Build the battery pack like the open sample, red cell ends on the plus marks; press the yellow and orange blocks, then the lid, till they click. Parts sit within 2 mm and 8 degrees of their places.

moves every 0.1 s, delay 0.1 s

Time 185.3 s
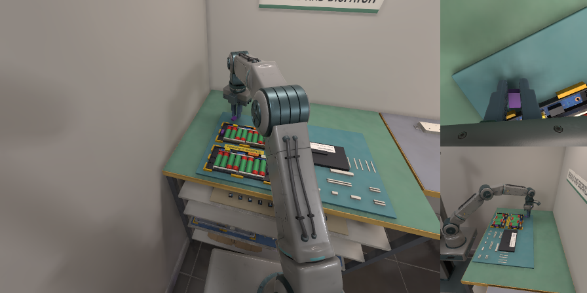C546 R518625417500600500580500441014e532559331

R500506500498500502500
R499505499
R500504499
R500502500
R500500500
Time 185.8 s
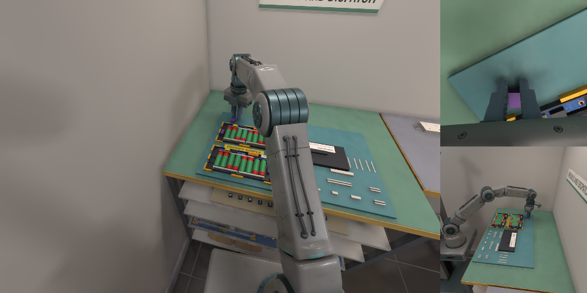C546 R518627417497600497580500441014e532560332

hold
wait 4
R500500500500500500510
hold
hold
hold
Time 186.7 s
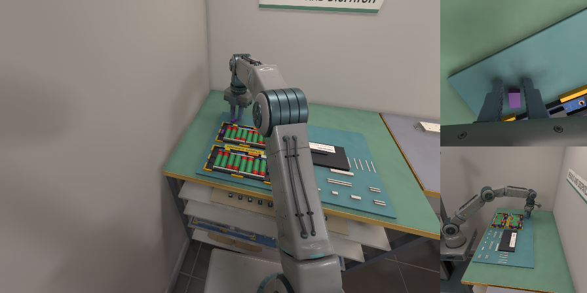C546 R518627417497600497580500441024e532560332

R500496500
R500489500
R500485500499503501500
R500486499496511504500
R499490499492521507510
R499492498490529511500
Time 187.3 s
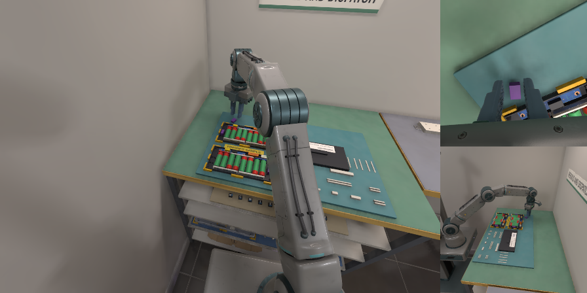C546 R518622417493600494574501433024e534562334

R498495497490533513500
R498496496491535515500
R498497496493536517500
R499497497495536518500
R499496497498536518500
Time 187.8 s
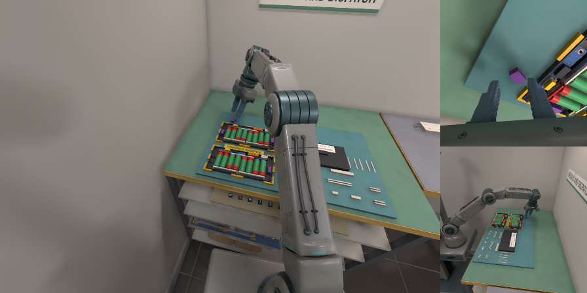C546 R517619415460591493518500402034e542558332

R498498497500535518500
R497498497503535518500
R498498497505535518500
R498499497506533516500
R499500497506529513500
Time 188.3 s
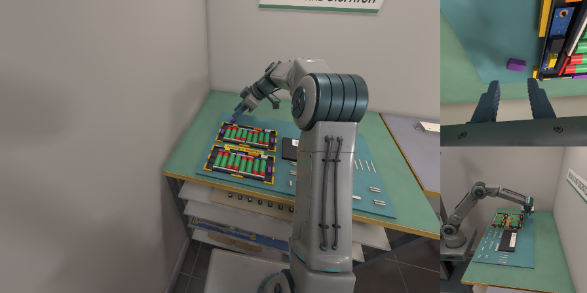C546 R516618414440576524463501407034e549542316

R499501498505522510500
R500501499504515506500
R500501499503509503500
hold
hold
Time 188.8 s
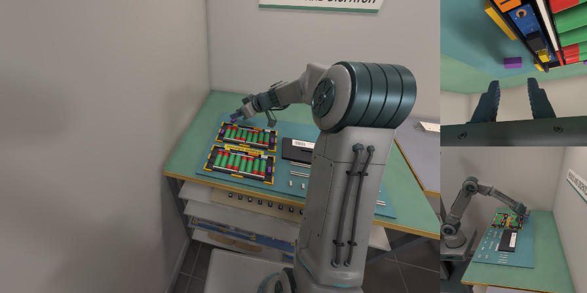C546 R515619413442566548437500422034e550537308

hold
hold
R500506500500500500494
R501513500
R501516500
R501514500
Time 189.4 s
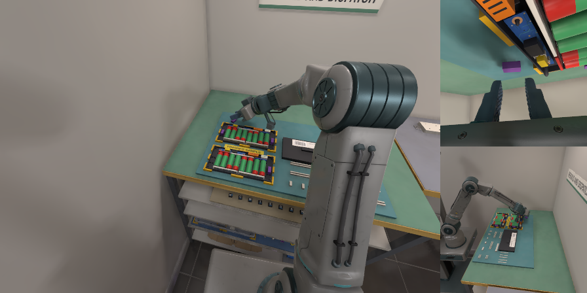C546 R515623413442566548437500422028e550538310

R500510500
R500506500
R499502500500499501500
hold
hold
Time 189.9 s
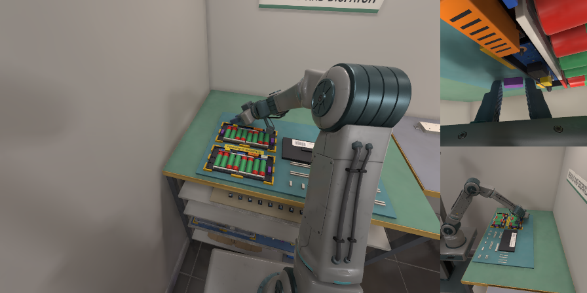C546 R515626413441565547437500422028e551540312

R500500500500500500489
hold
hold
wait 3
R500496500
R500491500
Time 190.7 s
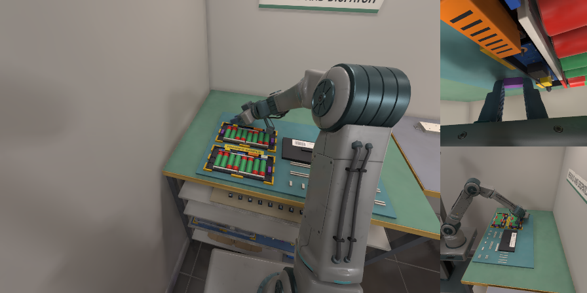C546 R515626413441565547438500422023e551540312

R500484500
R500481500499500498500
R503484500494497492500
R506490500488493484500
R509496500482490476500
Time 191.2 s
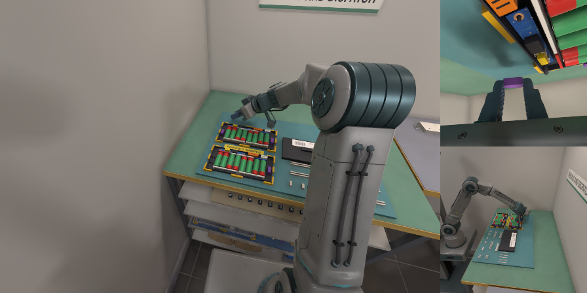C546 R516618413444571542440500420023e547538310

R512499500480488469500
R514500500480488464500
R514501499480487462500
R513502499482487462500
R513503499483487462500
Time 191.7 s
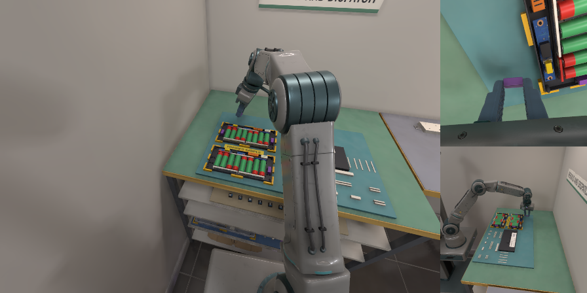C546 R522618413489599505458500409023e530551324

R513504499486487461500
R512505499487486461500
R510506499490487465500
R508508499492490471500
R506508499495493479500
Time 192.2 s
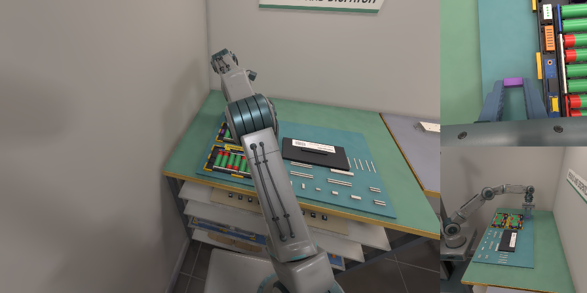C546 R528621413555583489480500402023e513568333

R504508500497496487500
R503505500499498494500
hold
R500500500
hold
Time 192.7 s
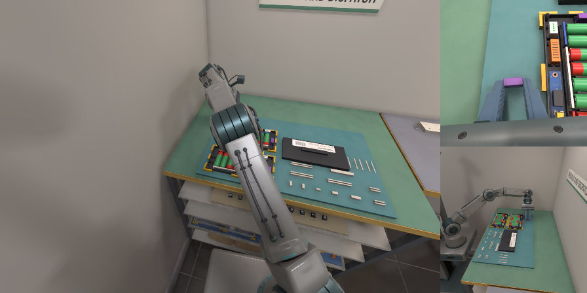C546 R530623413565575490484500401023e509571333

hold
R500501500
R500503500
R500505500
R500505500500499499500
R500504500
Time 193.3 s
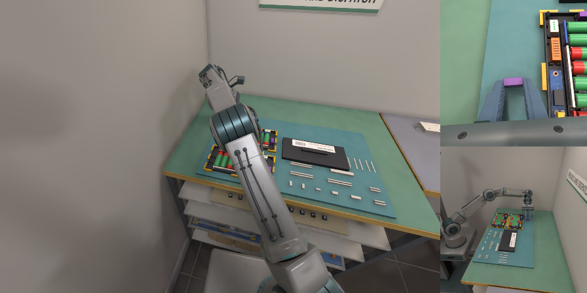C546 R529624413565575490485500401023e509571333

R500503499
R501504500
R500504500
R500504500
hold
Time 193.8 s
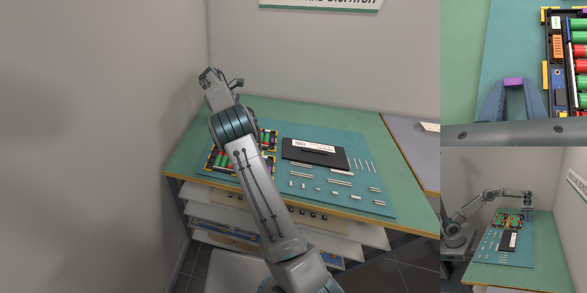C546 R529626413565575490485500401023e508571333

hold
hold
R500500500500500500510
hold
hold
hold
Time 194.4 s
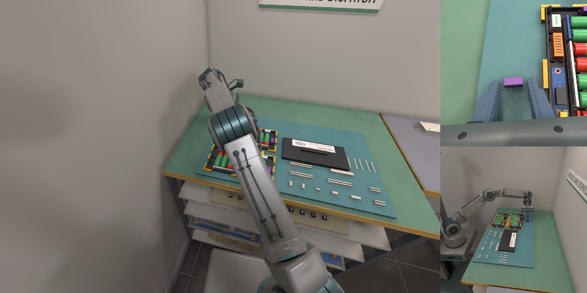C546 R529627413565575490485500401033e508572333

R501496500
R501489500
R501485500501500505500
R501488500502500515500
R502493499504500525500
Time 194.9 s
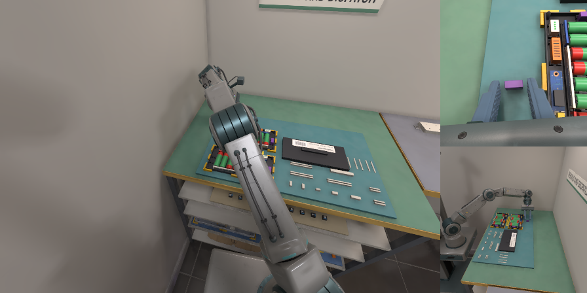C546 R530623413562578491485500401033e511568332

R503496499505500534500
R502497499505501536500
R502498500505500534500
R500500500504500526500
R501500500503500518500
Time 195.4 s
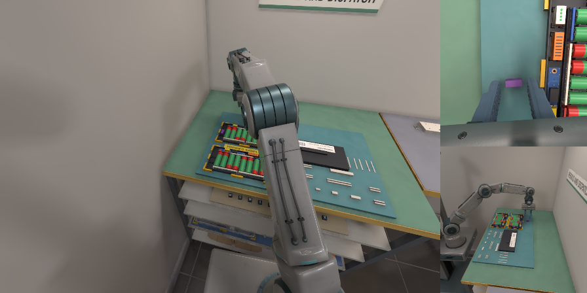C546 R530621413512599498485500401033e530553326

R500501500501500510500
hold
hold
hold
hold
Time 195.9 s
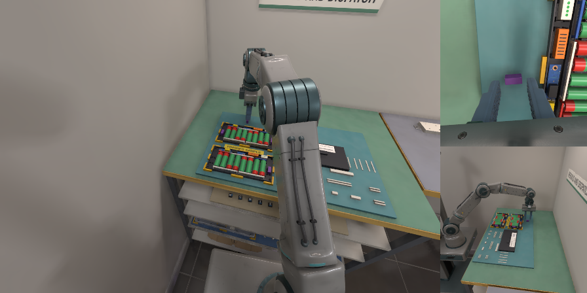C546 R530621413500600500485500401033e533552325

R500505500
R500509500
R500512500500501500500
R500510500
R500507500
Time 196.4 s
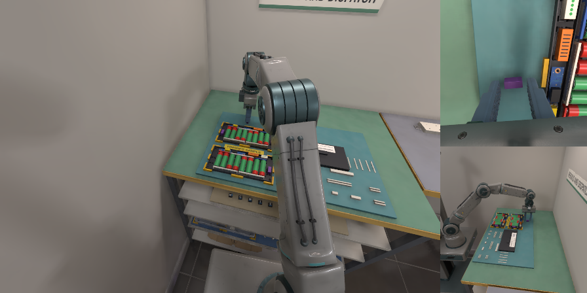C546 R530625413500600500484500401033e533552326

R500504500
R500502500
hold
hold
R500500500500500500484
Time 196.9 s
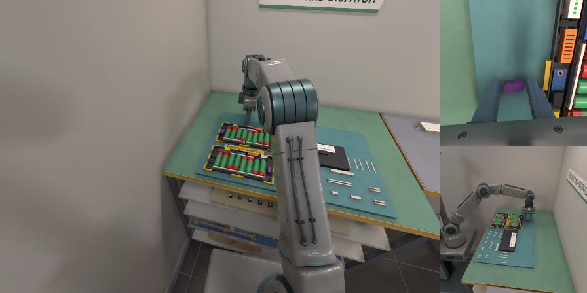C546 R530626413500600500484500401033e533552326

hold
hold
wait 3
R500496500
R500492500
R500488500
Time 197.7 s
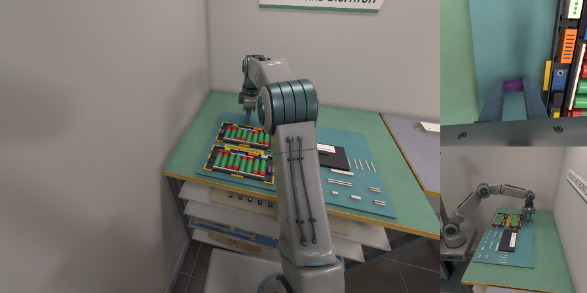C546 R530625413500600500484500401023e533552326

R499485498
R494483490
R486482479500501500500
R477485465500502500500
R471489455500503500500
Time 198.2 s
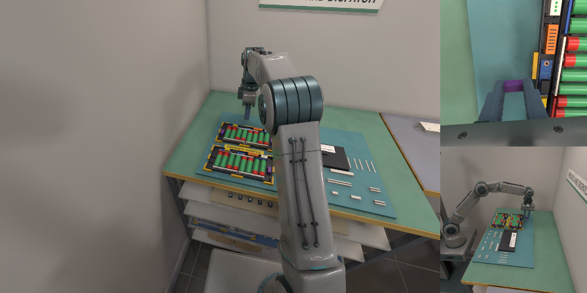C546 R525617405500600500483500401023e531545318

R467493448500503500500
R465496447499503501500
R465499447499503501500
R466501448499503500500
R466502448499502500500
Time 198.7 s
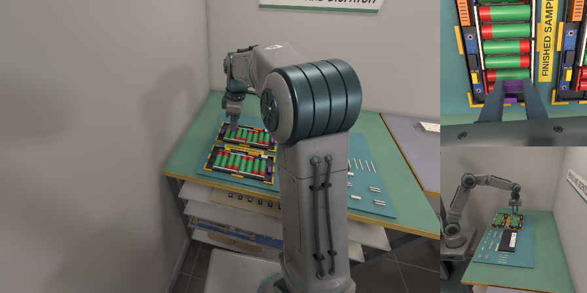C546 R508615379500600500478499403023e528532297

R467504450499502500500
R470506456499503501500
R475507463
R484508475
R491508486500501500500
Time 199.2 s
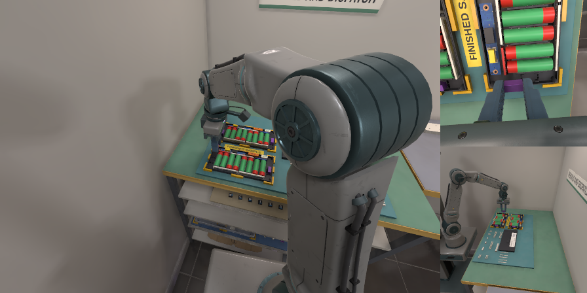C546 R495618359499600499475498403023e528527284

R496505494
hold
hold
hold
hold
R500502500
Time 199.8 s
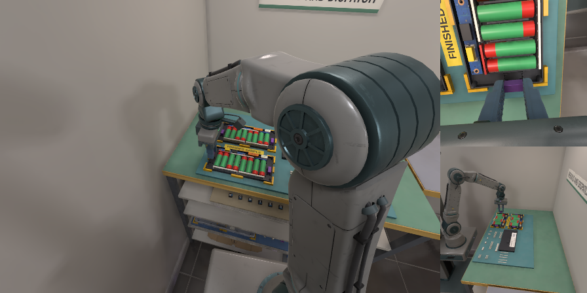C546 R493620357499600499474498404023e528527284

R500505500501500499500
R500506500
R500506500
R500506500
R500506500
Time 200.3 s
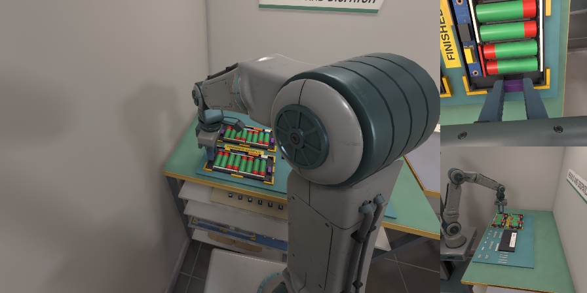C546 R493622357500600499474499404023e528528284

R500506500
R500506500
R500505500
R500504500
R500504500
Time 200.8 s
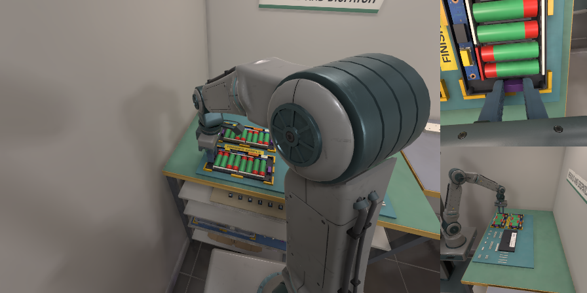C546 R493625357500600499474499404023e527528285

hold
hold
R500500500500500500510
R500500500500500500504
hold
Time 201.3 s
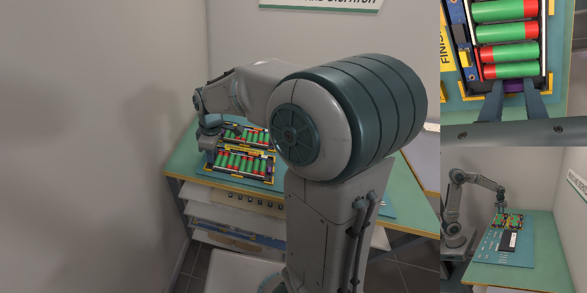C546 R493625357500600499474500404027e527528285

R500497500
R500493500
R500488500
R502486501
R511488508
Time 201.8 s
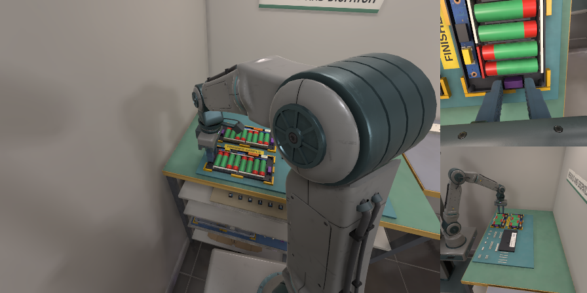C546 R493621357500600500474500404027e528527284

R521492515
R528497521
R528500521500500500473
R523503516
R515503510
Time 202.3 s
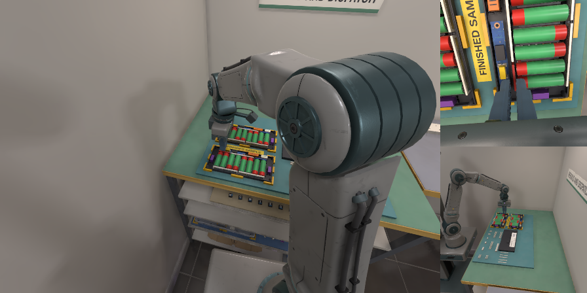C546 R506620366500600499474499404000e530528288

R506502505
R502501502
hold
hold
R500501500
hold
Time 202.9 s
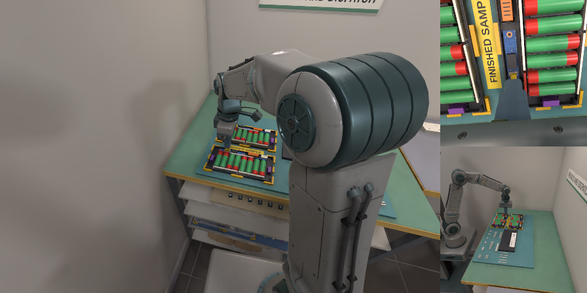C546 R507621367500600500474500404000e530529289

R500503500
R501505500
R501505500
R500503500
R500503500
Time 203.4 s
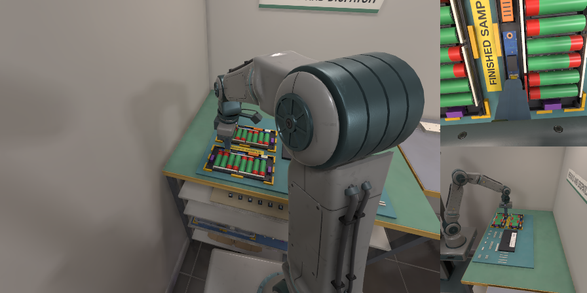C546 R507622367500600500474500404000e529529289

R500506500
R500507500
R500507500
R500509500
R500511500500500500500
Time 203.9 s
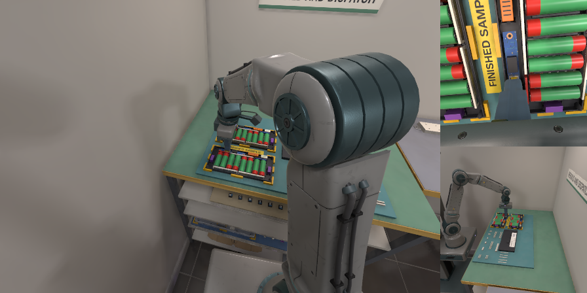C546 R507624367500600500474500404000e529529290

R500512500
R500512500
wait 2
R500509500
R500505500
R500499500
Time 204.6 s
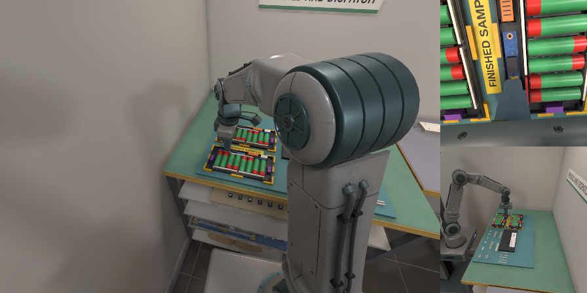C546 R507624367500600500474500404000e529529290

R502494499
R510490497
R521489494
R534493490
R542498488
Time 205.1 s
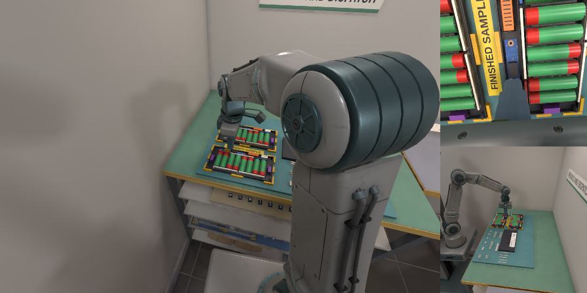C546 R512621365500600500474500404000e533527286

R541502489
R534505491
R523506494
R514506496
R505507498
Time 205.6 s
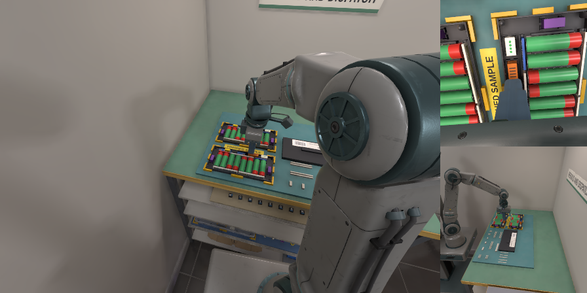C546 R529622361500600500474500404000e537526282

R501507500
R500507500
R500508500
R500511500
R500512500
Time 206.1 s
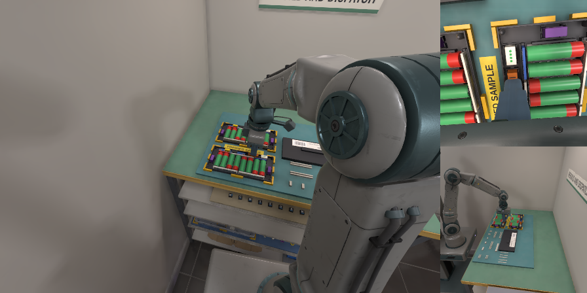C546 R530624361500600501474501404000e537526283

R500513500
R500514500
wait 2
R500510500
R500506500
R500500500
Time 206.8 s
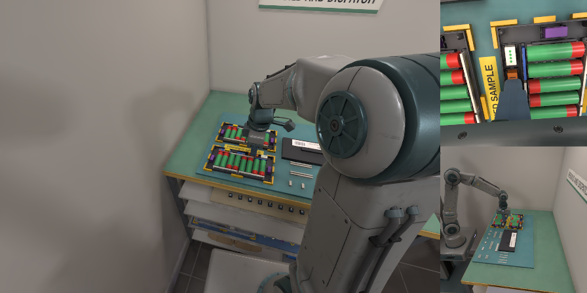C546 R530624361500600501474501404000e537526282

R502493500
R509481501
R520472502500500500526
R538472503
R554476504
